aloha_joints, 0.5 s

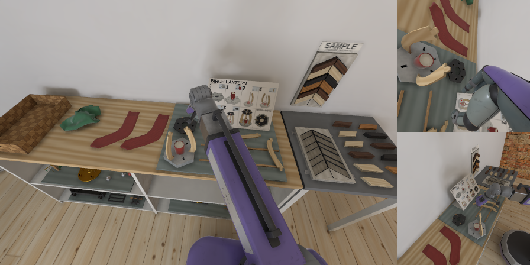R joints -26 102 60 -6 -71 -34, 615 242 271, 16 -41 -90, 62 75 -23, 21, tips 15 20 122, 15 75 123, 6 36 87, -9 31 79, -18 32 70. Torso joints 695. Base. Head 7 49. Camera 34 181 852, 66 8 -75, 12 -99 0
[-0.452, 1.773, 0.060, -0.109, -1.242, -0.599, 0.22, 0.015, 0.020, 0.122, 0.015, 0.075, 0.123, 0.006, 0.036, 0.087, -0.009, 0.031, 0.079, -0.018, 0.032, 0.070, 0.695, 0.000, 0.000, 0.000, 0.118, 0.850]

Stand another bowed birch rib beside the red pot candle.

[-0.394, 1.701, 0.071, -0.298, -1.253, 0.047, 0.20, 0.015, 0.021, 0.122, 0.015, 0.074, 0.123, 0.006, 0.036, 0.086, -0.009, 0.031, 0.078, -0.018, 0.032, 0.071, 0.695, 0.000, 0.000, 0.000, 0.117, 0.850]
